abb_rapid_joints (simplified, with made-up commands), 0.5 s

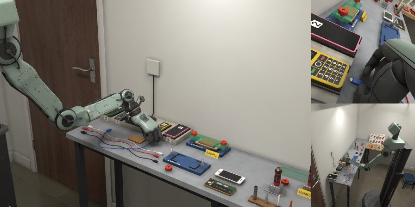R joints 26 27 71 -36 -83 87, 605 -380 809, 19 -7 -98, -33 -94 0, 9, tips 22 37 129, 24 77 130, 8 52 89, -14 48 80. Torso joints 653. Base. Camera -976 -1083 1728, 85 37 -38, 40 -92 0
MoveAbsJ [25.7,26.5,71.2,-35.7,-82.9,87.1], v10, fine, tool0;
g_MoveTo 8.7;
Set_thumb [22.2,36.7,128.7];
Set_index [24.1,76.5,130.5];
Set_middle [8.0,52.4,89.4];
Set_ring [-13.5,48.3,79.9];
Set_torso [653.0];
Set_base [0.0,0.0,0.0];

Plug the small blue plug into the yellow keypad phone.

MoveAbsJ [25.6,27.4,67.6,-36.0,-80.5,88.9], v30, fine, tool0;
g_MoveTo 8.6;
Set_thumb [22.1,36.7,128.7];
Set_index [23.1,76.5,130.5];
Set_middle [7.7,52.9,88.7];
Set_ring [-13.5,48.3,80.0];
Set_base [0.1,0.0,0.0];
